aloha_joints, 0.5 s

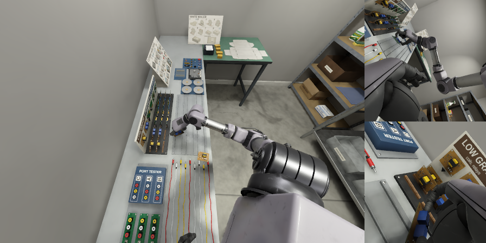R joints -8 40 109 63 -62 -48, 434 -370 63, 14 -4 -99, 59 80 5, 24, tips 15 20 109, 23 74 109, 5 45 62, -12 43 56, -28 40 51. L joints -52 23 141 109 -74 12, 65 53 235, -60 -77 22, -75 64 19, 96, tips 15 12 123, 26 -105 124, 5 -106 125, -16 -106 122, -40 -102 103. Torso joints 563. Base. Head -57 57. Camera 198 -59 805, 29 -46 -84, -84 -54 0
[-0.900, 0.404, 2.452, 1.899, -1.299, 0.211, 1.00, 0.015, 0.012, 0.123, 0.026, -0.105, 0.124, 0.005, -0.106, 0.125, -0.016, -0.106, 0.122, -0.040, -0.102, 0.103, -0.136, 0.704, 1.900, 1.099, -1.087, -0.841, 0.25, 0.015, 0.020, 0.109, 0.023, 0.074, 0.109, 0.005, 0.045, 0.062, -0.012, 0.043, 0.056, -0.028, 0.040, 0.051, 0.563, 0.000, 0.000, 0.000, -0.999, 0.999]

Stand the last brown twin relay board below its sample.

[-0.901, 0.404, 2.453, 1.898, -1.299, 0.210, 1.00, 0.015, 0.012, 0.123, 0.026, -0.105, 0.124, 0.005, -0.106, 0.125, -0.016, -0.106, 0.122, -0.040, -0.102, 0.103, 0.022, 0.453, 1.874, 0.587, -1.319, -0.031, 0.09, 0.017, 0.029, 0.107, 0.022, 0.066, 0.107, 0.005, 0.045, 0.062, -0.012, 0.043, 0.056, -0.027, 0.040, 0.051, 0.563, 0.000, 0.000, 0.000, -0.999, 0.999]
